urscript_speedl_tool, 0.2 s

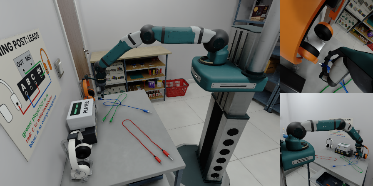R -292 544 822, 0 81 -59, -14 58 80, 0, tips 20 35 106, 24 55 107, 6 45 63. Base. Camera 594, -2 51 86, 100 4 0

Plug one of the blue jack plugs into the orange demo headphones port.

speedl(in_tool([0.003, 0.001, 0.005, 0.00, 0.00, 0.00]), a=5)
rq_move(254)
set_thumb([0.000, 0.000, 0.000])
set_index([0.000, 0.000, 0.000])
set_middle([0.000, 0.000, 0.000])
set_base([0.000, 0.000, 0.00])
